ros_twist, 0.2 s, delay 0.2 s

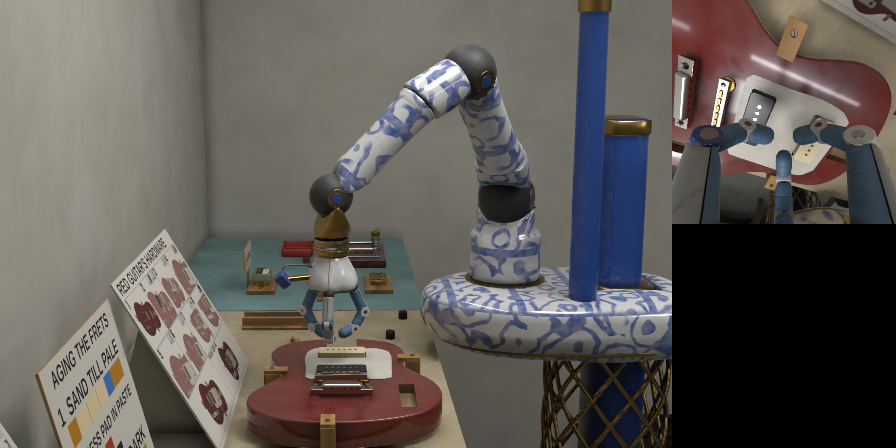R 406 292 100, 0 0 -100, -12 -99 0, 24, tips 0 -21 132, 17 10 132, -17 10 132. Base. Camera 387 1869 600, 1 -98 -19, -100 -1 -1

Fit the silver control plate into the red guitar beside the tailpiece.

twist: {linear: {x: 0.037, y: -0.263, z: -0.002}, angular: {x: 0.01, y: -0.04, z: -0.26}}
gripper: {position: 0.017}
thumb: {thumb_x: 0.000, thumb_y: 0.013, thumb_z: 0.002}
index: {index_x: 0.003, index_y: 0.003, index_z: 0.003}
middle: {middle_x: -0.004, middle_y: -0.002, middle_z: 0.003}
cmd_vel: {linear: {x: 0.000, y: 0.000}, angular: {z: 0.00}}
